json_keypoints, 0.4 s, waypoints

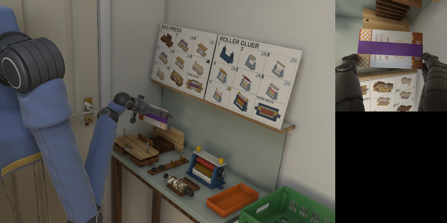R 791 -55 249, 90 12 -41, -9 99 9, 152, tips 0 -97 174, 15 91 177, -15 94 176. Base. Camera -421 -1088 837, 74 57 -35, 63 -78 5
{"arm": {"points": [682.9, -69.5, 297.8, 799.5, -140.1, 240.8, 783.3, 30.7, 256.5], "thumb": [0.0, -96.7, 174.2], "index": [15.2, 91.4, 177.3], "middle": [-15.2, 94.2, 176.2]}, "base": [0.0, 0.0, 0.000]}

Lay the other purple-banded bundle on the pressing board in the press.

{"arm": {"points": [656.0, -97.8, 303.1, 782.1, -149.3, 245.8, 742.4, 16.9, 268.3], "thumb": [0.0, -80.3, 180.7], "index": [15.2, 80.0, 181.6], "middle": [-15.2, 80.4, 181.8]}, "base": [-0.1, -0.1, 0.000]}
